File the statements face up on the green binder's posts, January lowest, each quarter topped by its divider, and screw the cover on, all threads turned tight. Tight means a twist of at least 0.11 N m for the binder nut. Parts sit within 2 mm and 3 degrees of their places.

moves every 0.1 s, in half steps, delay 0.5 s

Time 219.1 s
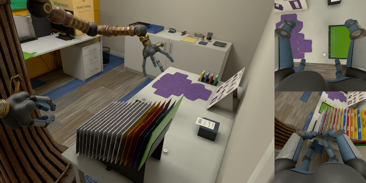C532 R417628406541561568567531433028t500476679i524500678m500524679r476500678e290571323 L547645570550584481511472405195t500610679i610500679m500390679r390500679e418599628

R497536499e503538498 L496532500e503538501
R497538499e505540497 L498536501e504540500
R498532501e503538498 L500532500e504538500
R498516501e503526498 L499518498e505524502
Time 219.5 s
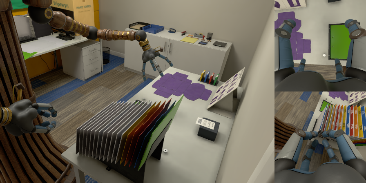C532 R417638406541561568567531433028t500476679i524500678m500524679r476500678e291581323 L547656570550584481511472405195t500610679i610500679m500390679r390500679e417610627

L497502499e503506501
hold
hold
hold
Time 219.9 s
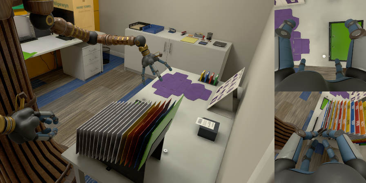C532 R417647406541561568567531432028t500476679i524500678m500524679r476500678e291590323 L547664571550584481511472405195t500610679i610500679m500390679r390500679e418618627

R502502496501500502500 L496498498
R515502482507504505500 L489494481503508498500
R530504464514506508500 L477488460508518498500
R542508453520508511500 L469482442512526498500e511484503
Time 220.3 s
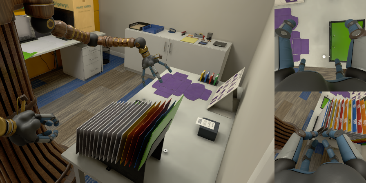C532 R417648406541561568567530433028t500476679i524500678m500524679r476500678e290591323 L547665571550584481511472405195t500610679i610500679m500390679r390500679e418619628

R552514450523510512500 L464478428514532497500e516474505
R556524457521510513500 L460478426513534499500e522474502
R557532467521508513500 L460476426513534499500e524474498
R552532475519508512500 L460476426512534498500e528472496
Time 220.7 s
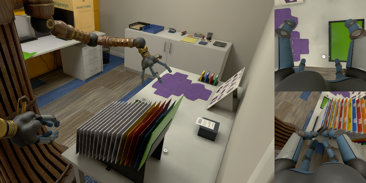C532 R419648404541559570565535432028t500476679i524500678m500524679r476500678e293594323 L545665568550584481507474404195t500610679i610500679m500390679r390500679e418619628

R544528480515508510500 L460478426512534498500e531472494
R524516489 L458478425513534499500e535474489
R506504499 L455480420513534499500e539474484
L452490415511528499500e540484477
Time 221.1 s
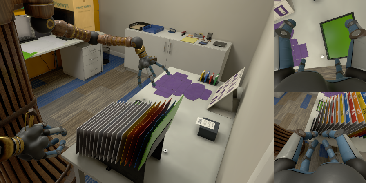C532 R431652394539551576556552436028t500476679i524500678m500524679r476500678e303604323 L538660552547586478483484403195t500610679i610500679m500390679r390500679e421613629

L447502411508520498500e539496471
L447514411504512500500e535510469
L448522417e532522463
L455518433e524522470
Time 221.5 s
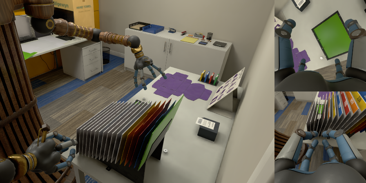C532 R439657391539546580551561439028t500476679i524500678m500524679r476500678e308609324 L529656536542587476459495409195t500610679i610500679m500390679r390500679e428607627

L464510449e520516475
L470504459e519510477
L472500458e519508477
L473498460e520508475
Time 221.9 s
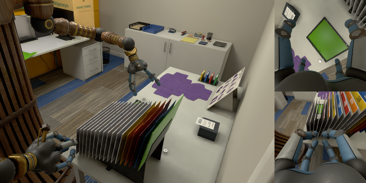C532 R439657391540546579551561439028t500476679i524500678m500524679r476500678e308608324 L518658516540588475447501415195t500610679i610500679m500390679r390500679e435609620

L473498460e522508474
L473498460e522508474
L473498460e521510472
L474500462e521508472
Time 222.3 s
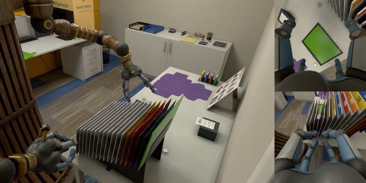C532 R439657391540546579551561439028t500476679i524500678m500524679r476500678e308608324 L510660505540588475447500415195t500610679i610500679m500390679r390500679e439611615

L476500465e520506475
L485498481e513502483
L494498494
hold
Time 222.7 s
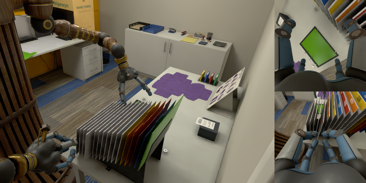C532 R439657391540546579551561439028t500476679i524500678m500524679r476500678e308608324 L505660496540588475447500415195t500609679i610500679m500390679r390500679e444613610

hold
hold
hold
L498500504
